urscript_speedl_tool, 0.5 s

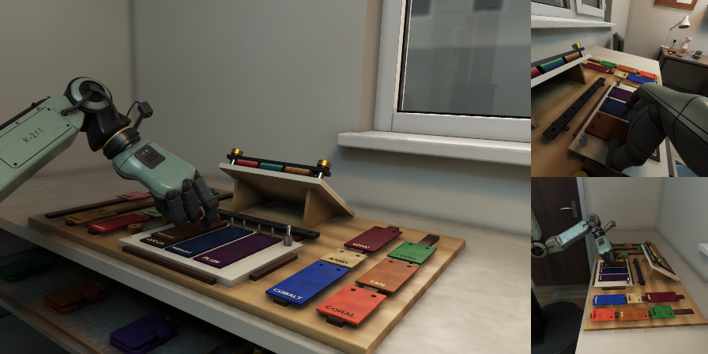R -126 229 744, 26 90 35, 80 0 -59, 35, tips 20 19 135, 20 94 137, 8 53 86, -13 49 77. Camera 277, 0 20 98, 100 -3 0

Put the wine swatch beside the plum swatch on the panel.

speedl(in_tool([0.083, 0.126, -0.005, 0.01, -0.02, 0.00]), a=5)
rq_move(176)
set_thumb([0.002, 0.000, 0.000])
set_index([0.000, 0.000, 0.000])
set_middle([0.000, 0.000, 0.002])
set_ring([0.000, 0.001, 0.003])
